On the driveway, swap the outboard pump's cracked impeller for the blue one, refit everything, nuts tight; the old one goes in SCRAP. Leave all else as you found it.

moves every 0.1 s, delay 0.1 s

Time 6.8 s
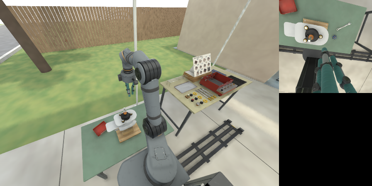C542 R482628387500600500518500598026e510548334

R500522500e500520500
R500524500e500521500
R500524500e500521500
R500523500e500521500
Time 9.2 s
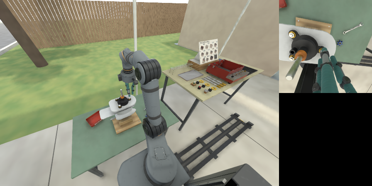C542 R482627386500600500518500598026e510549334

hold
R498505497500499500494
R495509495
R494514495500504500500
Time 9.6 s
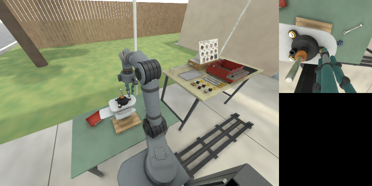C542 R481630385500600500518500598020e510549334

R497517497500510500500
R499515498500511500500
R499510499500508500500
R500505500
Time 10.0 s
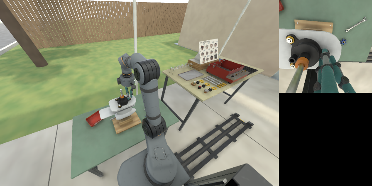C542 R480635384500600500531500595020e508549334

R500502500
hold
R500500500500500500480
hold
hold
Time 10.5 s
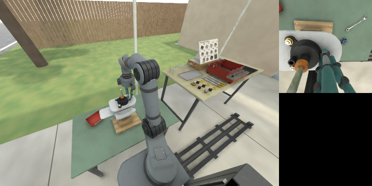C542 R480636384500600500532500595017e508549334

hold
hold
hold
hold
